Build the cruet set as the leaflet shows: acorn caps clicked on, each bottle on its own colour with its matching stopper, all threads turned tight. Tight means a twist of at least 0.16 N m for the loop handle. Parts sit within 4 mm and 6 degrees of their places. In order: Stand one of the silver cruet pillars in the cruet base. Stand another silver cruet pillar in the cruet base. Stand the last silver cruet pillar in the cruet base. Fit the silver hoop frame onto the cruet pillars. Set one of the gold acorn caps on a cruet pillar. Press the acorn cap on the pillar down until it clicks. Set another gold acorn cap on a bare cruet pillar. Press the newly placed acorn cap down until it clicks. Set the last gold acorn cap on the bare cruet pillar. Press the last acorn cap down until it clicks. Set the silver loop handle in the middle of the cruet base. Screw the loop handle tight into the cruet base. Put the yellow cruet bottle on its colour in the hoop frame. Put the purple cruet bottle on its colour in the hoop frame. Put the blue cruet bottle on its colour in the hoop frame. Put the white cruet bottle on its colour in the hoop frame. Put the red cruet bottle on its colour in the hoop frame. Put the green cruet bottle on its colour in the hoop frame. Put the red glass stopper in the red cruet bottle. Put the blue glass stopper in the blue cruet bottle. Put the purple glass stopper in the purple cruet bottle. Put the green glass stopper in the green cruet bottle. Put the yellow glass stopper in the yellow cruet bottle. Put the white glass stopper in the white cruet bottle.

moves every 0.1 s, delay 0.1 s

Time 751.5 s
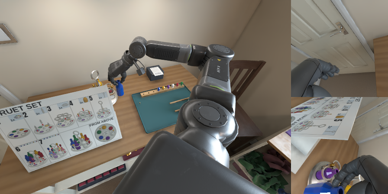C547 R461595365489595528406500465013t515533625i524560625m506562625r490542556l478542551e564552352 L356535269500600500581500442096t515512623i521394624m504394625r487393622l472396602e385541199 E446546

R450489486499494500500
R449488491499494501500
R449487497500494501500
R450487506500495500500
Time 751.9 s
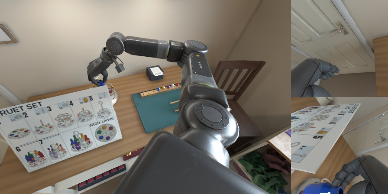C547 R439590361487596526410500456013t515533625i524560625m506561625r489542556l478542551e542552358 L356535269500600500581500442096t515512623i521394624m504394625r487393622l472396602e385541199 E446546

R453489517500495500500
R458499522e455500500
R466517522501498501500e464506498
R477529516e475511498
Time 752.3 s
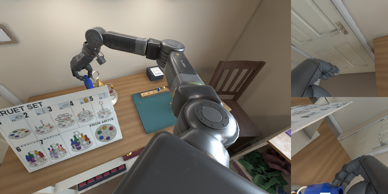C547 R420592370486596525412500452013t515533625i524560625m506561625r489542556l478542551e523553359 L356536269500600500581500442096t515512623i521394624m504394625r487393622l472396602e386541199 E446546

R491534508t501512496i499497499r500501500e488514499
R499524502
R501511499
hold
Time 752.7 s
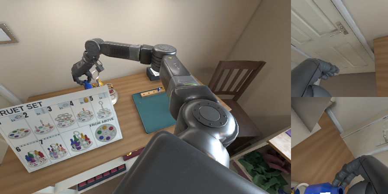C547 R418602372485596526412500452013t516533624i524561625m506562625r490543556l478542551e520557358 L356535269500600500581500442096t515512623i521394624m504394625r487393622l472396602e386541199 E446546

hold
hold
hold
R501498499
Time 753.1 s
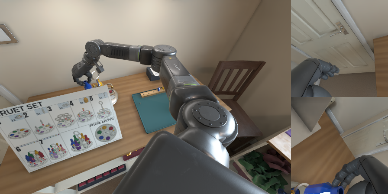C547 R418602372485596526412500452013t516533624i524561625m506562625r490543556l478542551e520557358 L356535269500600500581500442096t515512623i521394624m504394625r487393622l472396602e386541199 E446546

R502498498
hold
hold
R501498499
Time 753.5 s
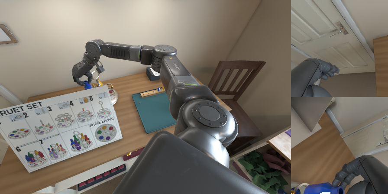C547 R418602372485596526412500452013t516533624i524561625m506562625r490543556l478542551e521557358 L356535269500600500581500442096t515512623i521394624m504394625r487393622l472396602e386541199 E446546

hold
R501500499
R502508498
R504516497
